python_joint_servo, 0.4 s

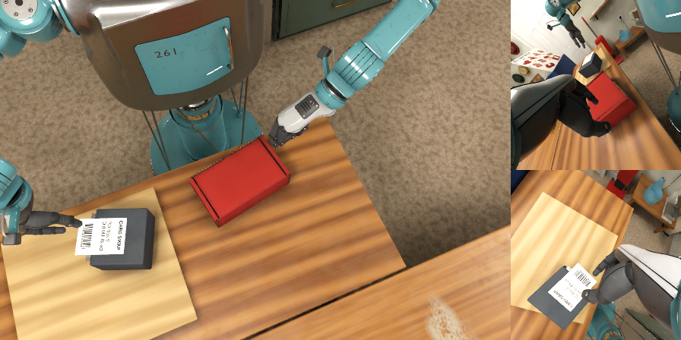R joints 69 79 -55 126 86 -98 151, 397 -337 158, 18 55 -82, -20 -79 -57, 22, tips 15 21 125, 15 72 125, 6 44 74. L joints 70 68 -73 133 91 -47 -22, 362 141 120, 2 -14 -99, -19 97 -14, 28, tips 15 -17 124, 15 -77 125, 6 -43 74. Torso joints 269. Base. Camera 705 -64 930, -34 13 -93, 37 93 -1
right.servo_j([1.208, 1.382, -0.967, 2.203, 1.504, -1.712, 2.628])
right.gripper.move(0.022)
right.move_thumb(0.015, 0.021, 0.125)
right.move_index(0.015, 0.072, 0.125)
right.move_middle(0.006, 0.044, 0.074)
left.servo_j([1.224, 1.183, -1.279, 2.314, 1.586, -0.813, -0.385])
left.gripper.move(0.028)
left.move_thumb(0.015, -0.017, 0.124)
left.move_index(0.015, -0.077, 0.125)
left.move_middle(0.006, -0.043, 0.074)
torso.move(0.269)
base.move(0.000, 0.000, 0.000)

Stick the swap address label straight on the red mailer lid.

right.servo_j([1.267, 1.391, -1.037, 2.177, 1.532, -1.706, 2.699])
